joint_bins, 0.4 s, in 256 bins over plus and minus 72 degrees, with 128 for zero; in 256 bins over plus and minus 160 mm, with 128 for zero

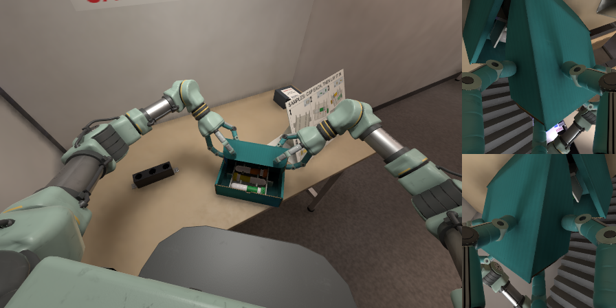R joints 62 32 -60 79 -106 98 -14, 522 -77 174, -20 67 -72, -93 -37 -8, 64, tips 0 -40 146, 34 20 147, -35 20 147. L joints 64 32 -62 72 -104 103 -25, 529 101 173, -26 -65 -72, 90 -43 7, 64, tips 0 40 147, 35 -20 146, -35 -19 147. Torso joints 435. Base. Camera 103 15 666, 63 12 -77, 19 -98 0

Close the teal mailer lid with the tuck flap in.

123 133 128 145 120 117 132 107 128 128 128 128 128 128 128 128 128 121 135 130 148 121 115 133 88 128 128 128 128 128 128 129 127 128 128 128 128 128
